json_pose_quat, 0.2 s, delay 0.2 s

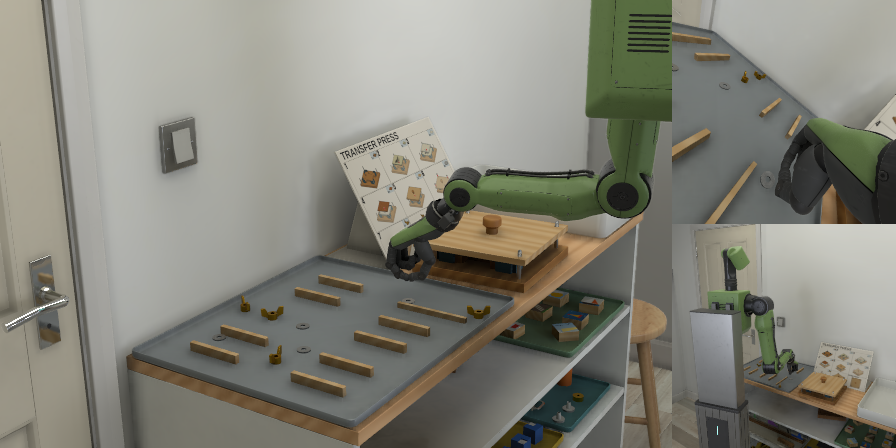R 472 -215 43, 0 -1 -100, 99 -14 0, 0, tips 18 40 107, 19 52 108, 6 43 74, -10 40 65. Base. Camera -29 1543 766, 33 -89 -31, -94 -34 -2
{"arm": {"position": [0.472, -0.215, 0.043], "rotation": [0.004, 0.755, 0.655, -0.003], "gripper": 0.000, "thumb": [0.018, 0.040, 0.107], "index": [0.019, 0.052, 0.108], "middle": [0.006, 0.043, 0.074], "ring": [-0.010, 0.040, 0.065]}, "base": [0.000, 0.000, 0.000]}

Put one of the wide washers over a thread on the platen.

{"arm": {"position": [0.472, -0.213, 0.033], "rotation": [0.005, 0.754, 0.657, -0.003], "gripper": 0.005, "thumb": [0.018, 0.031, 0.106], "index": [0.018, 0.064, 0.108], "middle": [0.006, 0.043, 0.073]}}
